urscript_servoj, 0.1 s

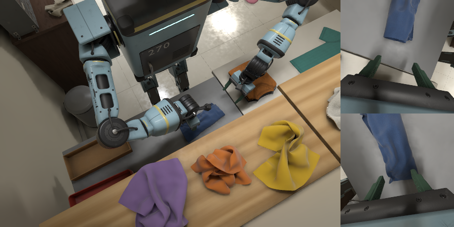R joints 89 21 -110 111 67 -68 7, 329 -38 81, 1 7 -100, 100 -1 1, 68. L joints 92 62 -122 123 73 -40 -19, 303 220 75, -1 -38 -93, -99 -15 8, 80. Torso joints 498. Base. Camera 610 -234 1045, -35 13 -93, 47 88 -6
servoj([1.5491, 0.3601, -1.9280, 1.9362, 1.1747, -1.1847, 0.1185]) # right
rq_move(97) # right
servoj([1.6086, 1.0827, -2.1231, 2.1488, 1.2810, -0.6972, -0.3237]) # left
rq_move(70) # left
set_torso([0.498])
set_base([0.000, 0.000, 0.0000])

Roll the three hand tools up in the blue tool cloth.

servoj([1.5475, 0.4755, -1.9365, 1.9967, 1.1525, -1.1380, 0.0691]) # right
rq_move(35) # right
servoj([1.6091, 1.0829, -2.1229, 2.1497, 1.2802, -0.6978, -0.3227]) # left
